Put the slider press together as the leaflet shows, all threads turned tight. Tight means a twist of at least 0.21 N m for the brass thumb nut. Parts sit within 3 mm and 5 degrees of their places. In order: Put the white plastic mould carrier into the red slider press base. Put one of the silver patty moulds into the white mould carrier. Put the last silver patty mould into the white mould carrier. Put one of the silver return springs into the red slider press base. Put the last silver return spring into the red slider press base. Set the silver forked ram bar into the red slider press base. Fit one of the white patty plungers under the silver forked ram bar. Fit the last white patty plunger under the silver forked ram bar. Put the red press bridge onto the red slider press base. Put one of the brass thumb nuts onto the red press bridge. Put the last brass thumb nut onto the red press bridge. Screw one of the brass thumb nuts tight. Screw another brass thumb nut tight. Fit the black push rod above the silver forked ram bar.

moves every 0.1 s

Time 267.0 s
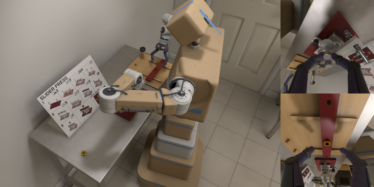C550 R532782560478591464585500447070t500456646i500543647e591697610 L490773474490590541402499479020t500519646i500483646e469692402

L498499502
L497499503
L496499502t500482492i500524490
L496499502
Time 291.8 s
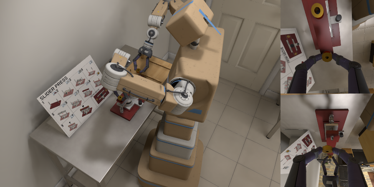C550 R499755514465577447584501445024t500480645i500520646e545685598 L472763465499600500576501435023t500520646i500480646e474671416

R513505494498488501500
R507509497499492500500
R502507499
R501502499
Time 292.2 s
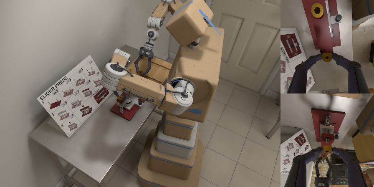C550 R501759513470576443588501453024t500480645i500520646e547689600 L472763465499600500576501435023t500520646i500480646e474671416

hold
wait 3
R500498498
R499499498
hold
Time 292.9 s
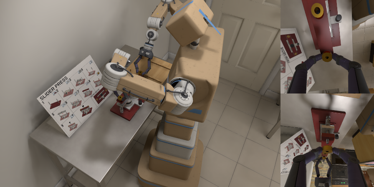C550 R501759513470576443588500453024t500480645i500520646e546689600 L472763465499600500576501435023t500520646i500480646e474671416

hold
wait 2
R501500499
R501502499
R501504499
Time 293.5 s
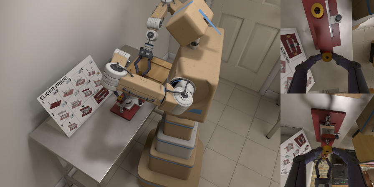C550 R501760513470576443588500453024t500480645i500520646e546689599 L472763465499600500576501435023t500520646i500480646e474671416

R501505499
R501505499
R501504500
R501504500
